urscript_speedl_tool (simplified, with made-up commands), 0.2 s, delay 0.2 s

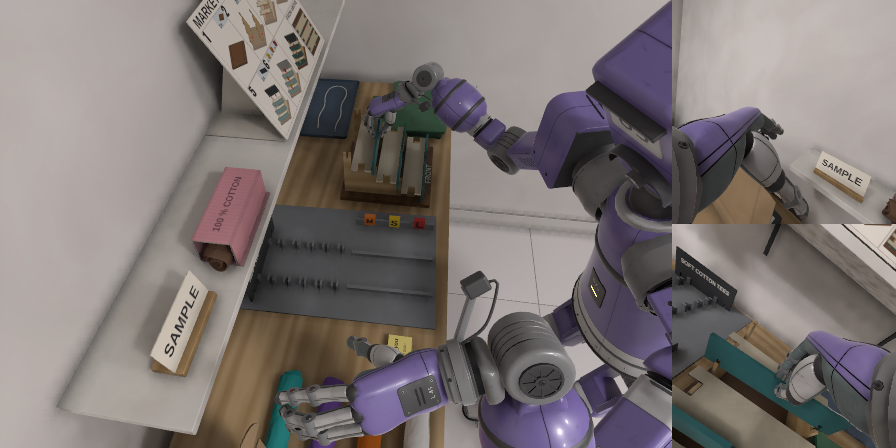R 78 860 1042, -13 99 1, -99 -13 10, 1, tips 15 37 124, 24 54 125, 6 53 125, -10 43 56. L -40 508 197, -73 55 41, 63 31 71, 96, tips 15 12 123, 21 -106 124, 4 -106 125, -13 -107 122. Base. Camera 1026, -4 77 63, 100 5 0

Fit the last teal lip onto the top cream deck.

right: speedl(in_tool([0.000, 0.000, 0.000, 0.00, 0.00, 0.00]), a=5)
right: rq_move(255)
right: set_thumb([0.000, 0.000, 0.000])
right: set_index([0.000, 0.000, 0.000])
right: set_middle([0.000, 0.000, 0.000])
right: set_ring([0.000, 0.000, 0.000])
left: speedl(in_tool([0.000, 0.000, 0.000, 0.00, 0.00, 0.00]), a=5)
left: rq_move(0)
left: set_thumb([0.000, 0.000, 0.000])
left: set_index([0.000, 0.000, 0.000])
left: set_middle([0.000, 0.000, 0.000])
left: set_ring([0.000, 0.000, 0.000])
set_base([0.000, 0.000, 0.00])
